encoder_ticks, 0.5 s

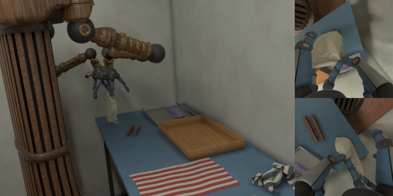R joints 10 69 -97 112 65 -86 30, 453 171 239, 2 10 -99, 29 95 10, 0, tips 0 -4 179, 115 0 177, 0 14 177, -121 0 176. L joints 94 47 -103 135 46 -92 -57, 516 305 239, 31 -14 -94, 10 99 -12, 0, tips 0 3 178, 116 0 177, 0 -15 178, -116 0 177. Torso joints 513. Base. Camera -579 -1548 725, 59 76 -26, 77 -63 -8
2160,2831,947,3320,2788,1065,2385,0,0,-4,179,115,0,177,0,14,177,-121,0,176,3116,2587,876,3589,2566,999,1403,0,0,3,178,116,0,177,0,-15,178,-116,0,177,513,0,0,2048

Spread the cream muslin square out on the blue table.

2160,2831,947,3320,2788,1065,2385,0,0,9,171,115,0,177,0,-1,168,-120,0,176,3116,2587,875,3590,2566,999,1402,0,0,-8,171,116,0,177,0,1,169,-116,0,177,513,0,0,2048
